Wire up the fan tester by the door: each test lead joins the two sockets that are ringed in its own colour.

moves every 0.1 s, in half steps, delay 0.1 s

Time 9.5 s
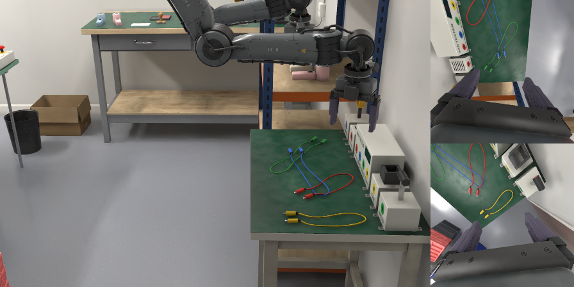C525 R585635562500600500585500447094e496582579 L565623668500600499405501530094e483590701

hold
L491502506500498497500
L479504515500494492500
L457510534497486483500
L436514555496478473500
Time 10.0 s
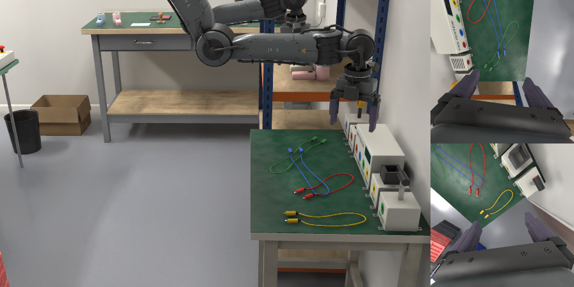C525 R585635562500600500585500447094e496582579 L562624671505600499404505527094e480591704

L419518566493474467500
L413518569492474466500
L413516569490474465500
L412514570489474463500
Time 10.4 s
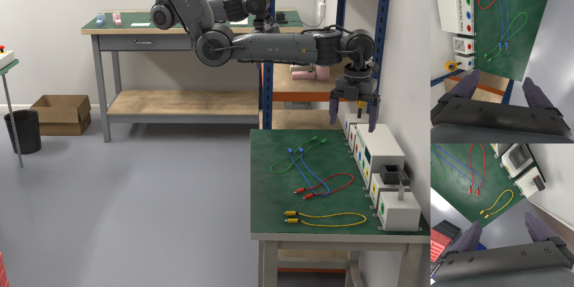C525 R585635562500600500585500447094e496582579 L544628685530595497405530507094e452590725

L410514568486474463500e411392660
L412514570485474465500e414386621
L415514567483476466500
L416514566483478466500
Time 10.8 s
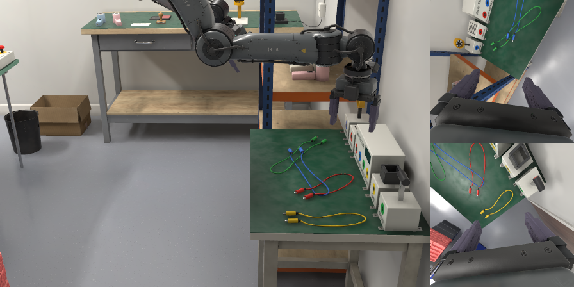C525 R585635562500600500585500447094e496582579 L524631700555583496417554484094e430568756

L433508555486484472500
L454504536490490482500
L477502520494494489500
L490502507
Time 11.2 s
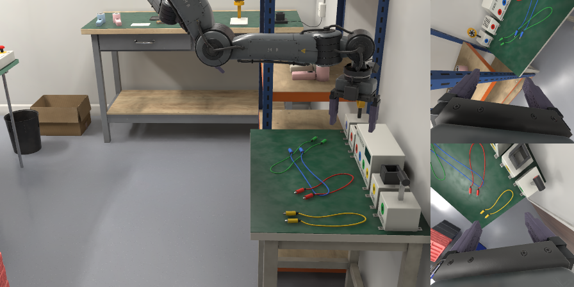C525 R585635562500600500585500447094e496582579 L511632711570572495431565470094e417549764

hold
hold
hold
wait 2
R501498499499498499500
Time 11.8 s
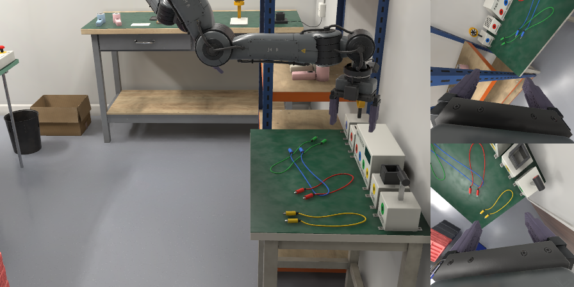C525 R585635562500600500585500447094e496582579 L511632711571571495432566469094e416548764

R503498497499494499500
R504496496496488499500
R507494496494484497500
R509494494493480496500
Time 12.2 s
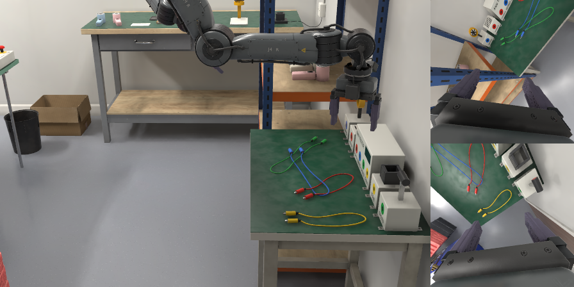C525 R586635562502600498588498453094e496582578 L511632711570571495432566469094e416548764

R510492493492476494500
R511490494490470493500
R513490493487466493500
R513488493486462494500
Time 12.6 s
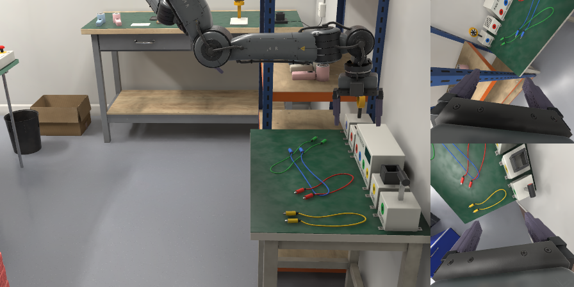C525 R588633560507599492596491472094e494582576 L511632711570571495432566469094e416548764

R514486494484458496500e496500487
R516486496482454496500e493500487
R514486500479450496500e492502483
R514486500476446496500e490502479
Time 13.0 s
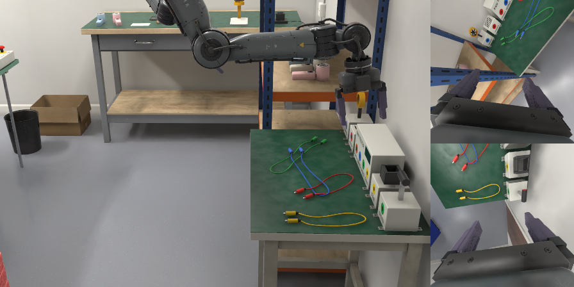C525 R591630559515597483599486507094e493583572 L511632711570571495432566469094e416548764

R514486503476444498500e489500477
R513486507473440501500e489500477
R511488509470436501500e487500476
R508490514469434503500e485500476
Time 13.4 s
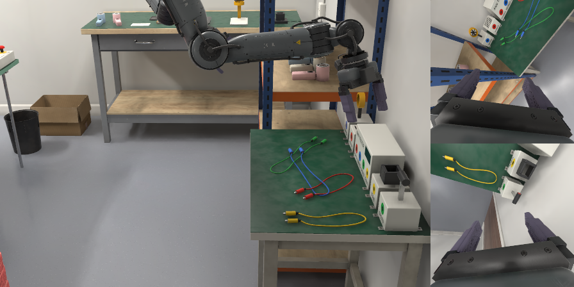C525 R594627560526593473585491551094e491583567 L511632711570571495432566469094e416548764

R506492517465434504500e485498473
R503494520463432505500e485498473
R498496524463430508500e482498473
R493498527460428511500e482498473
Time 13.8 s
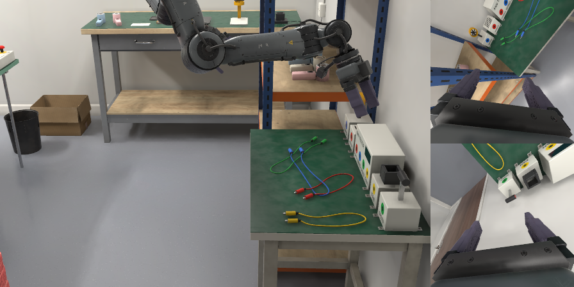C525 R595625564539585466548512587094e487582562 L511632711570571495431566469094e416548764

R490502530457428511500e482498473
R484504532456428510500e480496472
R480508534456428512500e482496470
R473512535453430515500e482494470
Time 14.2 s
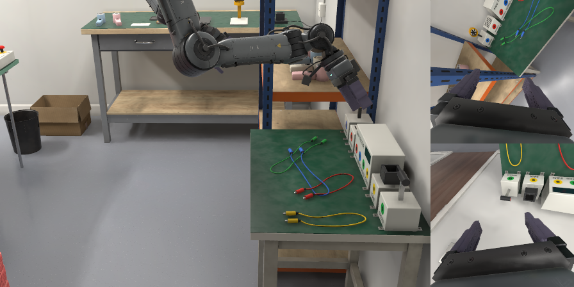C525 R593625571552578465495544590094e483582555 L511632711570571495431566469094e416548764

R469514536452430514500e482494473
R463516536452430514500e479492473
R457520534453432515500e480492472
R453520532453434515500e480492472
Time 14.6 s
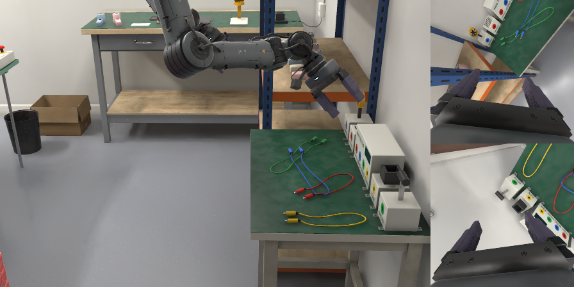C525 R585629579562571468449568553094e479580549 L511632711570571495431566469094e416548764

R449522531452436514500e480492474
R445524529452438514500e480490474
R442524526455440514500e480488474
R439522523456442512500e480488474
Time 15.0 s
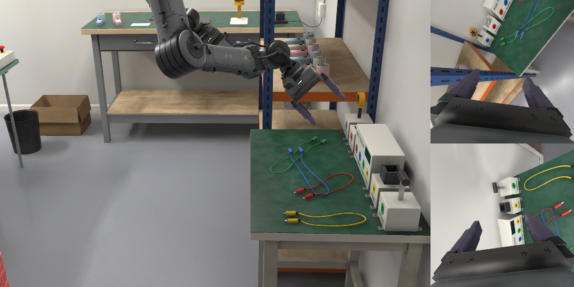C525 R573634586569568475429570496094e475578543 L511632711570571495431566469094e416548764

R436522521456444512500e482488476
R436522518457448511500e482488476
R438520514460450511500e483488477
R436518512462452510500e483488477
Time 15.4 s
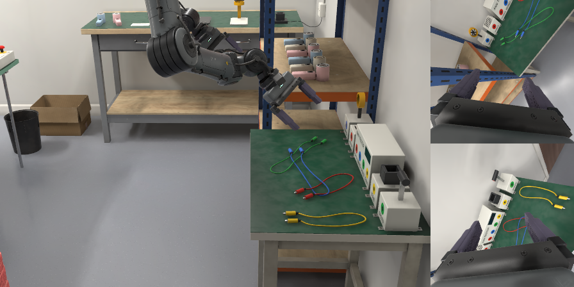C525 R559638590572567482436554446094e471575537 L511632711570571495431566469094e416548764

R438516511466456508500e483488480
R441516508467458507500e485488481
R443514505469460508500e486488483
R446512502472464508500
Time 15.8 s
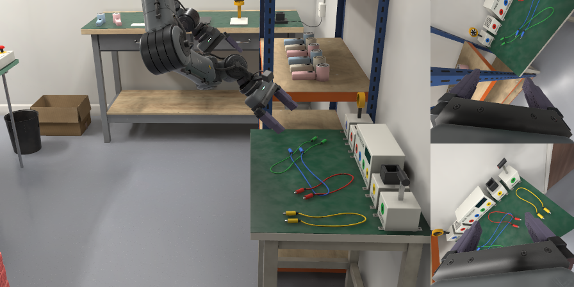C525 R546642592572568489457532416094e467573532 L511632711570571495432566469094e416548764

R450508501474468505500
R455508500477472505500
R460506500480476505500
R465504498483478503500
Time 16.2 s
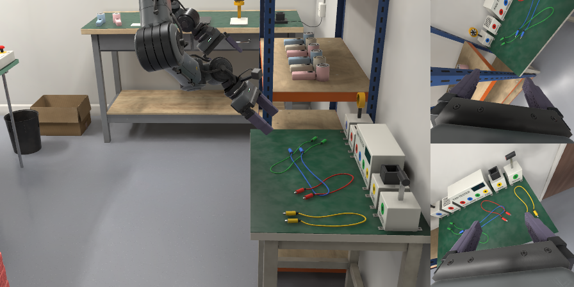C525 R535644592571570492477513403094e464570529 L511632711570571495431566469094e416548764

R470504498486482503500
R475504500489486503500
R480502500491488503500
R486502500493492501500
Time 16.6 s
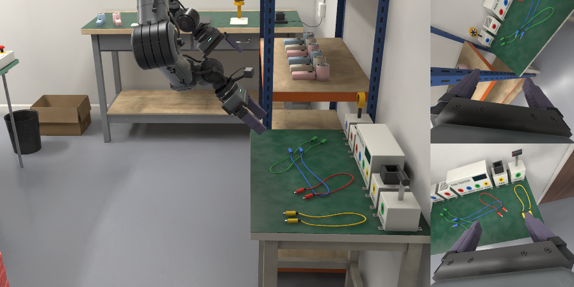C525 R529645592571571495490502401094e463569527 L511632711570571495432566469094e416548764

hold
R499500501
hold
hold
hold
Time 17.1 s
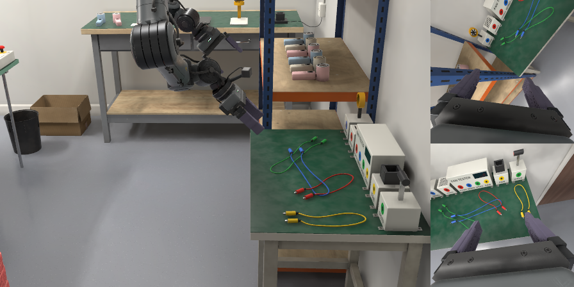C525 R527645592571571495493500400094e462568527 L511632711570571495432566469094e416548764

hold
B502502506
B505505518
L501500501 B509509530
B512512541
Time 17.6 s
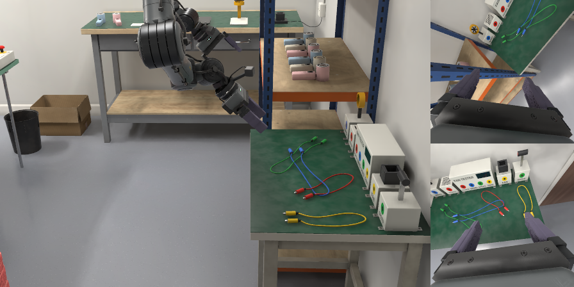C525 R531645596571571497496500400094e466568528 L510632714571571498433566467094e414548764

B515515551
B517518560
B519520567
B520521572
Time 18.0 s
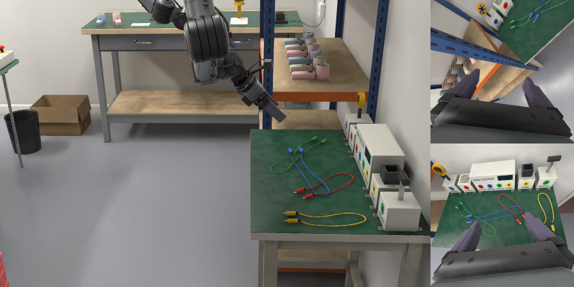C525 R545645617570571509513500401094e490568538 L505632730570571509439566456094e403548763

B521522575
B521522576
B521522573
B520521570
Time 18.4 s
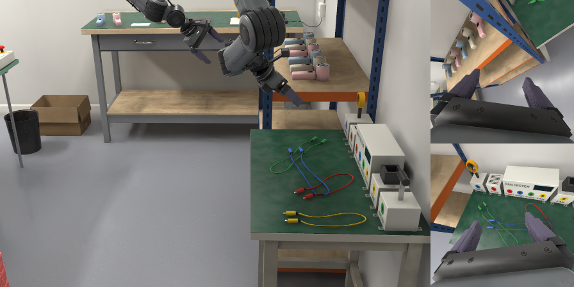C525 R559645649566571525535500406094e524569559 L494632750566571525451566443094e388548759

B518519564
B516517557
B514514548
B511511538
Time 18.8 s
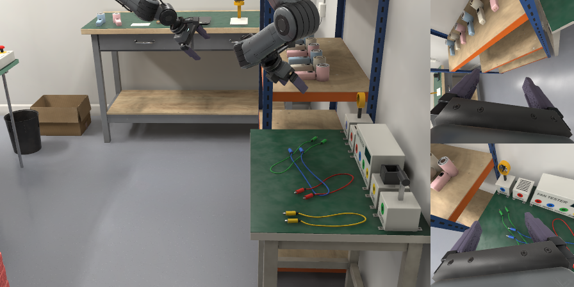C525 R565645678560571537552500415094e548569584 L482632764560571537462566435094e375548753

B507507526
B504503513
hold
hold
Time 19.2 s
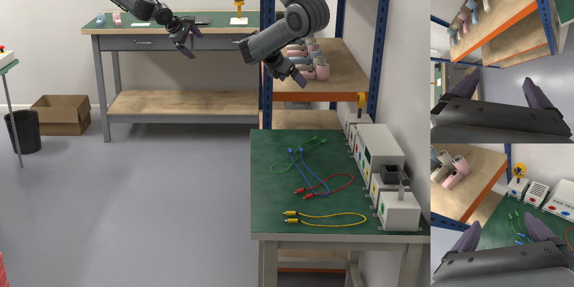C525 R566645688558571541558500418094e557569596 L477632769557571541467566433094e370548749

hold
hold
hold
R500504500 L500504500
R500518500e500518500 L500518500e500518500
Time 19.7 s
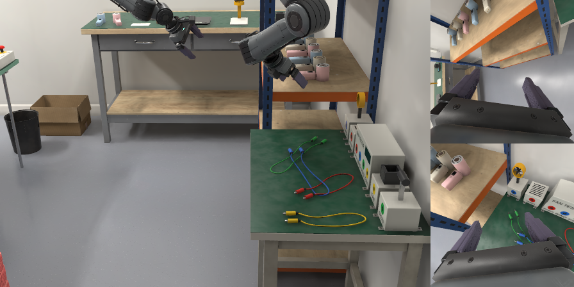C525 R566645687558571541558500418094e557568595 L478632768557571541467566433094e371548749

R500534500e500536500 L500534500e500536500
R500544500e500544500 L500544500e500544500
R500544500e500542500 L500542500e500542500
R500536500e500540500 L500536500e499538501
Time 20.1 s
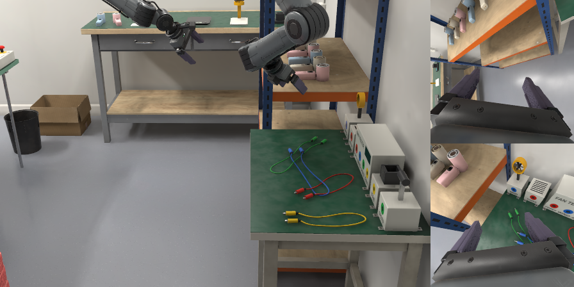C525 R566652687558571541558500418094e557575596 L477639768557571541467566433094e371555749

R500520500e501526499 L500522500e499524501
R500506500
hold
hold
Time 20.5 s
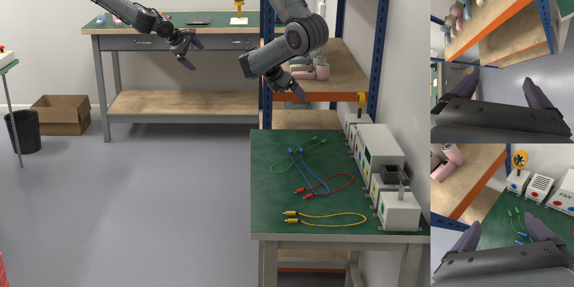C525 R566657687558571541558500418094e557581595 L478644768558571541467566433094e371560749

hold
hold
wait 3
R506506486500508500460
R513512468500518500460
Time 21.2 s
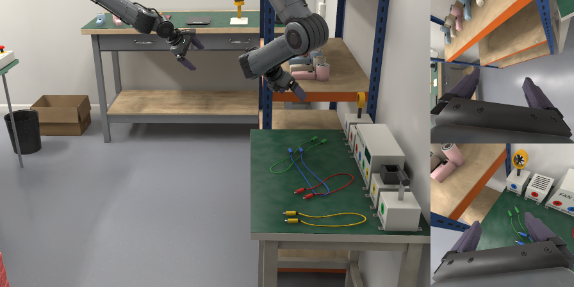C525 R566657687558571540557500418094e557580595 L478644768557571541467566433094e371560749

R523520441499532501460
R532528418499544501500
R533532406499552501500
R533534403499556501460
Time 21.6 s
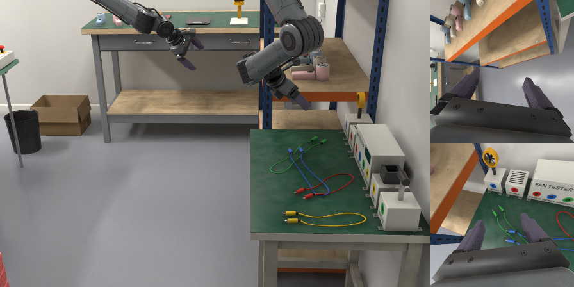C525 R572662673566571523533500406071e554582594 L478644768557571541467566433094e371560749

R532534404499556501466e452514485
R531532406499556501500e446514483
R526532404500556503500e463510491
R525530411501556501500
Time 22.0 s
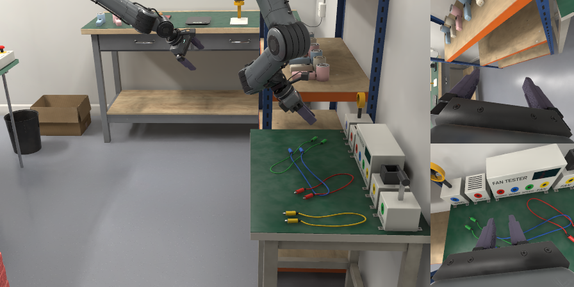C525 R578669651568573494491500400030e545584591 L477644768557571541467566433094e371560749

R521528415500556503500
R515528418500556503500e493504501
R512526421499556501500e492504500
R509524427501556501500
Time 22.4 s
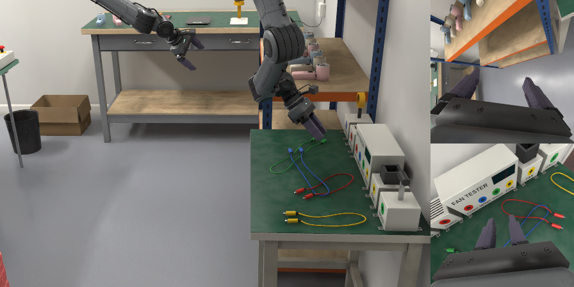C525 R582676632559574467450500413030e541585590 L478644768557571541467566433094e371560749

R502524434501556501500
R498522438501554501500
R496520445501554501500
R492518446501556501500
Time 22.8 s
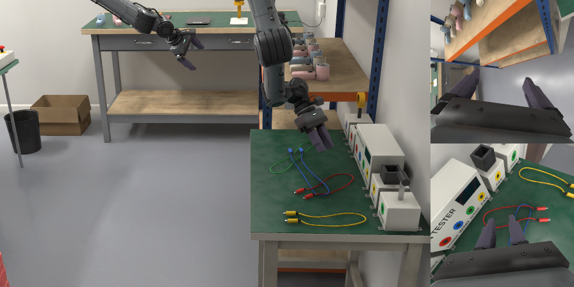C525 R583681618539575446419501442030e534587590 L478644768557571541467566433094e371560749

R488518453501556501500
R483516457501554501500
R481514463503554500500
R479512467503554500500
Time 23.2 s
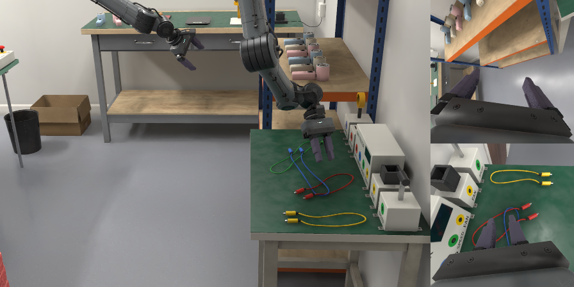C525 R580684607513576436402500481030e526592595 L478644768557571541467566433094e371560749

R473512473501556501500
R473510479501556499500
R470508481501554499500
R468508484501554499500
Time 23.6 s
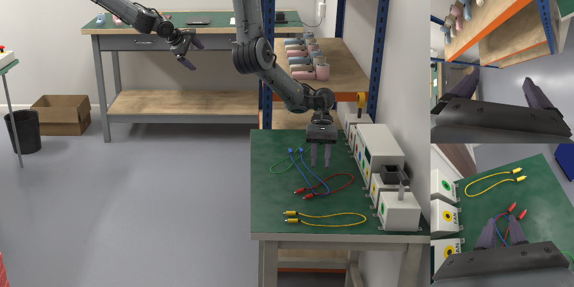C525 R574687602485577438403500524030e522597603 L478644768557571541467566433094e371560749

R466508488501554499500
R465506493503556500500e504512535
R463504494501556499500
R465506495501552499500
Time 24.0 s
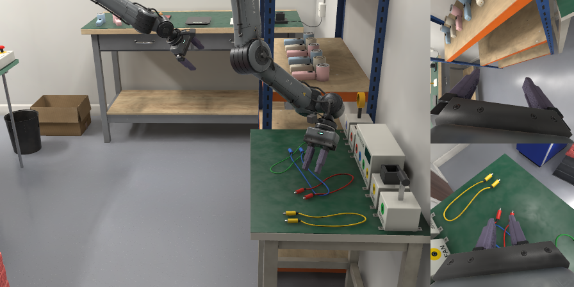C525 R566689599461578451421500562030e521600611 L478644768557571541467566433094e371560749

R470512495500544500500
R476516498500536500500
R487518501500522500500
R494516500500510500500
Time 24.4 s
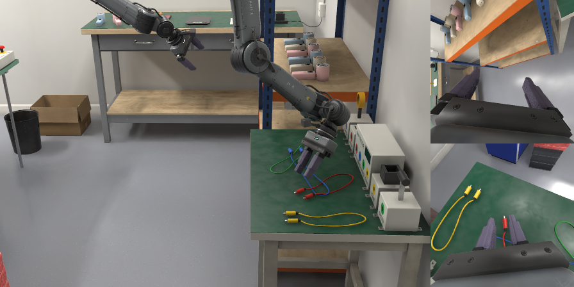C525 R560691599449579466445500583030e521602617 L478644768557571541467566433094e371560749

R499510499
hold
R500500500
hold
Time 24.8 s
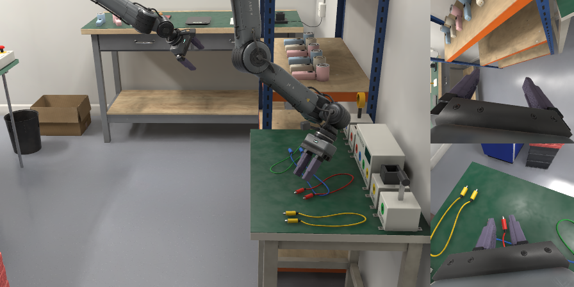C525 R559693599448579467447500585030e522602620 L478644768557571541467566433094e371560749

hold
hold
R499510499500500500495
R499520499
R499532501
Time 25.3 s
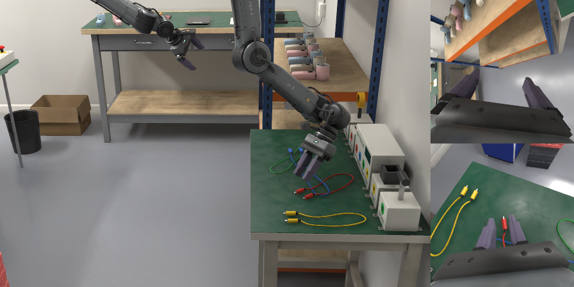C525 R559694598448579467446500584030e522602621 L478644768557571541467566433094e371560749

R500538500
R499538501
R500532500
R501522501
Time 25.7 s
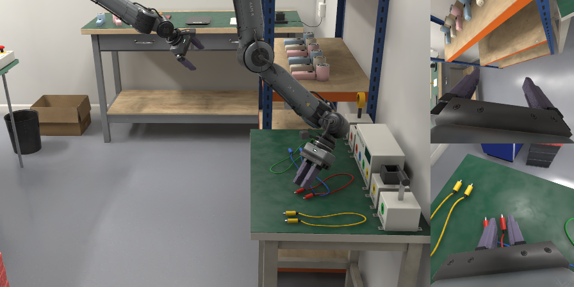C525 R559702599448578467447500585025e526603627 L478644768557571541467566433094e371560749

R501512501
hold
R500504500501498499475
hold
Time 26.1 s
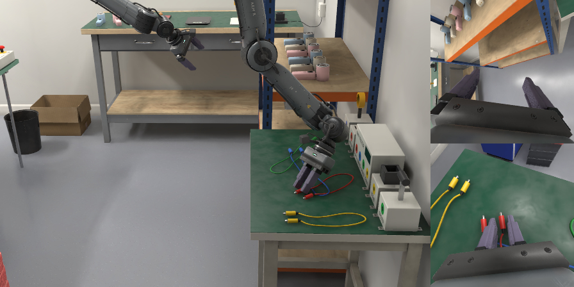C525 R559705599448578467447500585025e528603629 L478644768557571541467566433094e371560749

hold
R499504501500500500500
hold
hold
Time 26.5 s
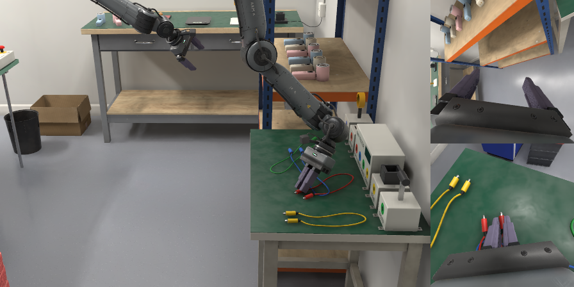C525 R559705599448579467446500584011e528603629 L478644768557571541467566433094e371560749

hold
hold
R499492501
R499480501
R500462500500496500500
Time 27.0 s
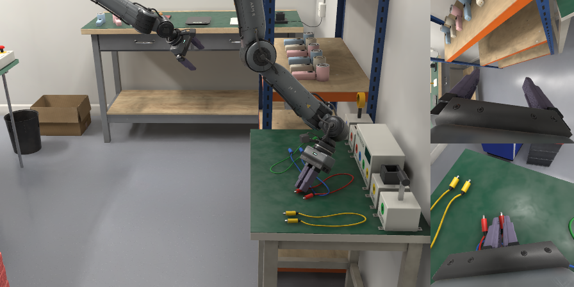C525 R559703599448579467446500584010e527603629 L478644768557571541467566433094e371560749

R507454504500490500500
R511464514500476500500e483496472
R518478524500462500500
R524490533499454501500
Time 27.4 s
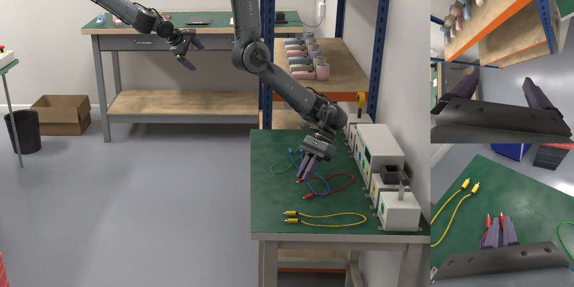C525 R561695601454579460435500576010e522603622 L478644768557571541467566433094e371560749

R527496533499448501500
R529498536500446500500
R529500536500446500500
R531500537500446500500
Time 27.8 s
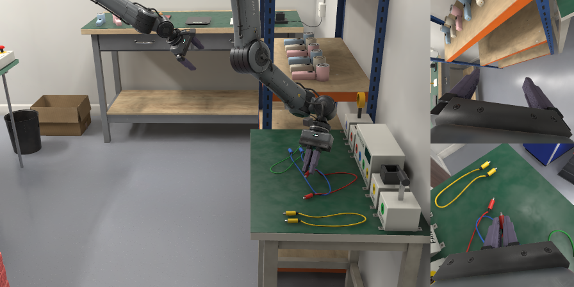C525 R567694609472578445411500545010e521602618 L477644768557571541467566433094e371560749

R531500537503446500500
R531500537503446500500
R532500538500444500500
R532500541500444500500e507496487
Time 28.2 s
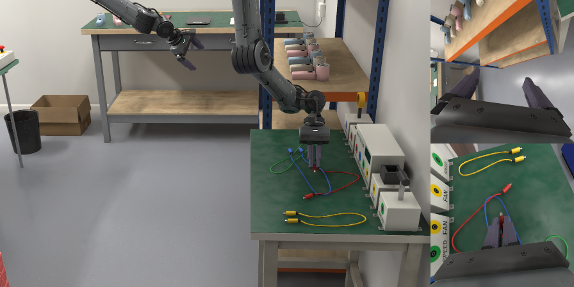C525 R574694617497579439400500505010e521601614 L477644768557571541467566433094e371560749

R532500541500446500500
R531500543501446499500
R531498543501446499500
R529498544500446500500
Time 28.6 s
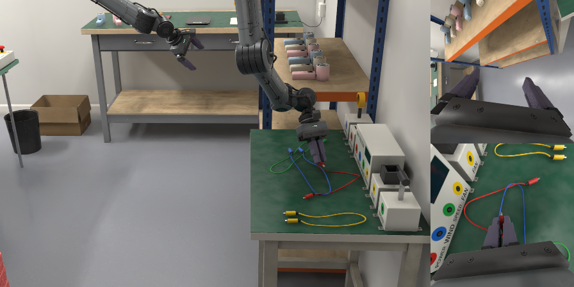C525 R581694626523579443407500463010e523600611 L478644768557571541467566433094e371560749

R531500546500446500500
R531500546500446500500
R528500546500446500500
R528500546503446500500
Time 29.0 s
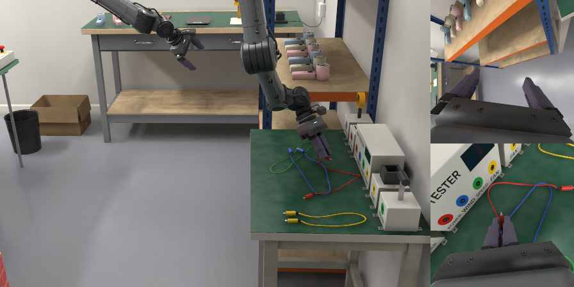C525 R588694636544578456430499429010e526598606 L478644768557571541467566433094e371560749

R526500547503446500500e512486475
R526498547500444500500e514486478
R526500550500446500500
R529500544500452500500
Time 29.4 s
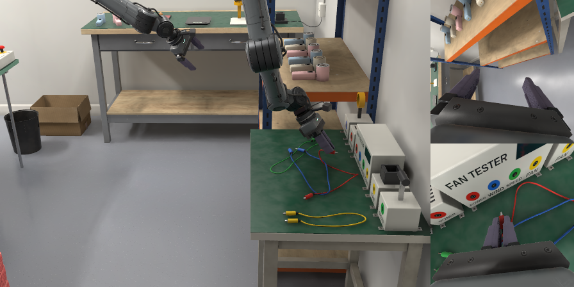C525 R593694647558579478465499406010e530595601 L477644768557571541467566433094e371560749

R531502537501458501500
R532504522501472501500
R534504509500484500500
R527502504
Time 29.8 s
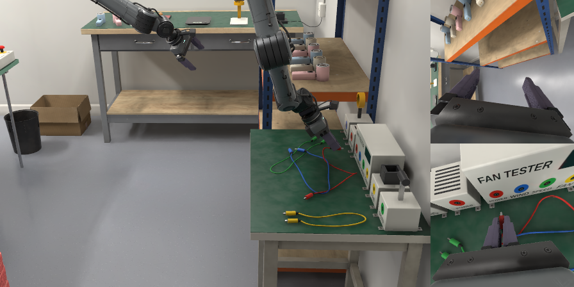C525 R601695653561579494491499400010e535592598 L478644768557571541467566433094e371560749

R516502502
hold
R501500499
hold
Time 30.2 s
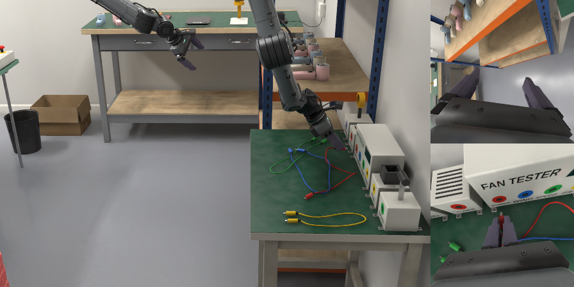C525 R604695653561579495493500400010e537592599 L478644768557571541467566433094e371560749

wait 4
R513498499
R525498497
R531498497
R527498499
